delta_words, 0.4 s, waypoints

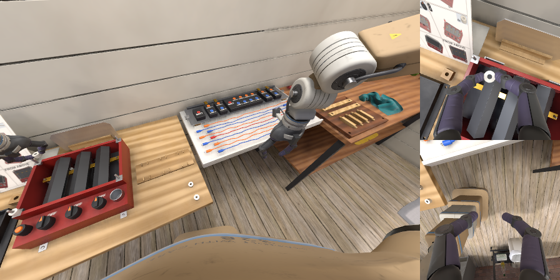R 221 407 272, 0 100 -1, 99 0 14, 45, tips 0 -31 146, 0 30 146. L -660 444 297, -35 87 35, 69 -1 72, 15, tips 0 15 145, 0 -16 146. Base. Camera 1456, 0 77 64, 100 0 0

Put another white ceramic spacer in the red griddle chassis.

R right 0 tipaway 0 close 1t500500500i500500500 L left 68 down 21 away 6 ccw 7 close 15t500485494i500522490 B500500500
